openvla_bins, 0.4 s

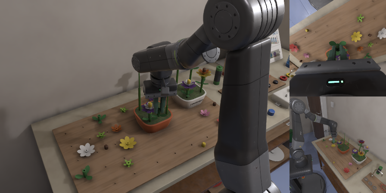R 52 47 911, 0 80 60, -98 11 -16, 12. Base. Camera 794, 0 -80 -60

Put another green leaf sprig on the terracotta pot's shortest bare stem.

149 68 155 128 128 128 23 128 128 128
